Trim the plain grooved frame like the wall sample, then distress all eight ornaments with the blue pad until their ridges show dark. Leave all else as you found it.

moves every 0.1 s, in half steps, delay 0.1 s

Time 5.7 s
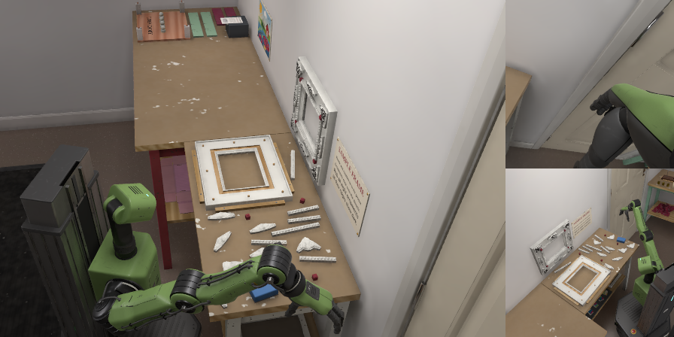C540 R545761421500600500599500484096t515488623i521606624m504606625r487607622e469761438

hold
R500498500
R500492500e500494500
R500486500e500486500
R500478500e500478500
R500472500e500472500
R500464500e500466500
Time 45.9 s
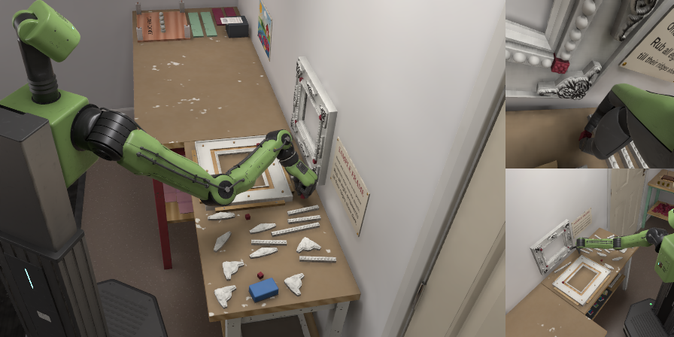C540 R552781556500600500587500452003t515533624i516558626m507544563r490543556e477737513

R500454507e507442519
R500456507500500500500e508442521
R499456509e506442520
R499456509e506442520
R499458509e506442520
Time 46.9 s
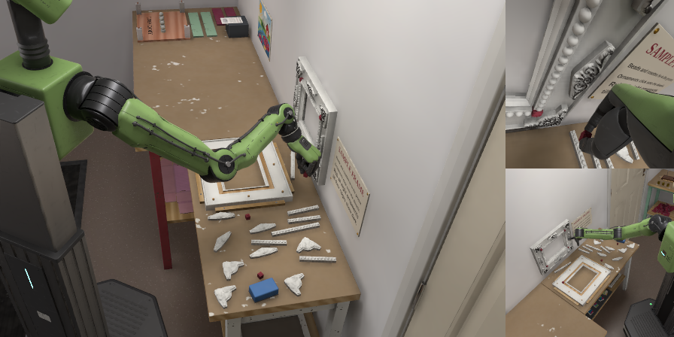C540 R553756556500600500587500452003t515533624i516558626m507545562r490543556e477714513

R499456509e509442520
R499458509e508442521
R499456509e509442520
R497458508e509442520
R497458508e509440520
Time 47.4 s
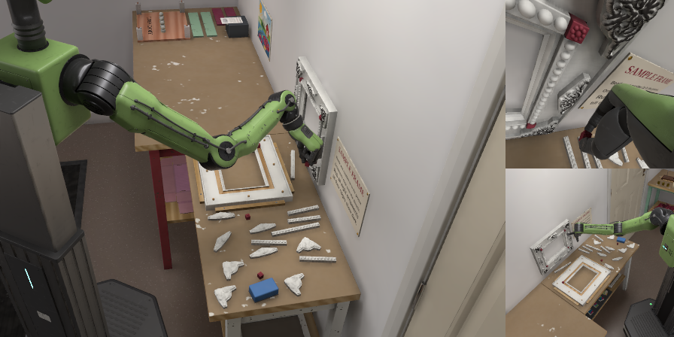C540 R552744556500600500587500451003t515533624i516558626m507545562r490543556e476702513

R499462509e508440521
R499470509e507446523
R499484509e508462521
hold
hold
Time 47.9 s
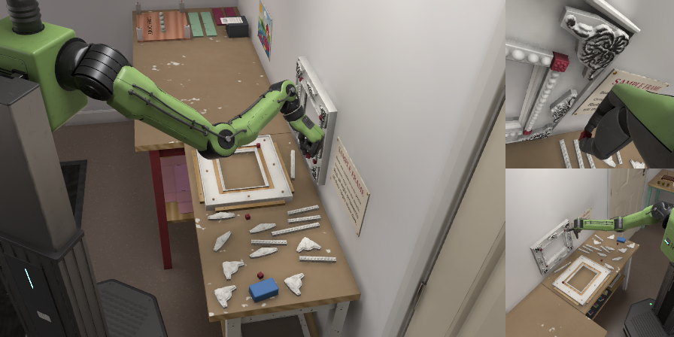C540 R552739556500600500588500452003t515533624i516558626m507545562r490543556e476695513

hold
hold
R483512496496498495500
R466528483493496493500
R450544466492494490500
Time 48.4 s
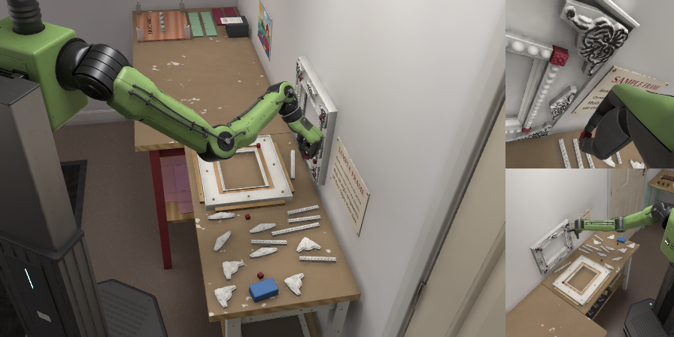C540 R549742553502600498588497453003t515533624i516558626m507545562r490543556e475697508

R441550458490494489500
R438556449490492489500
R438556449492492490500
R436560452495492492500
R430564458499490494500
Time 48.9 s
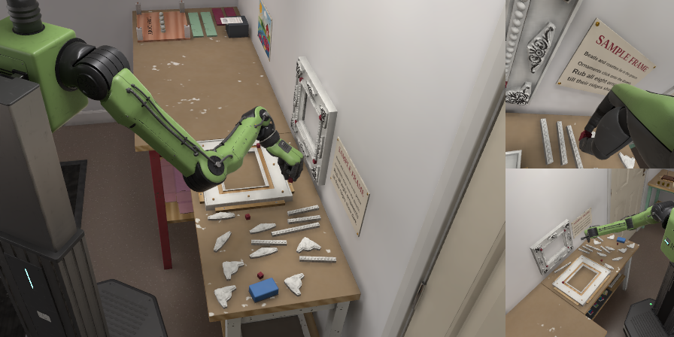C540 R535753536511599493591487460003t515533624i516558626m507545562r490543556e469701485

R426568460501490498500
R423568461503488502500
R422572462504488505500
R424574463503490507500
R436572474504492509500
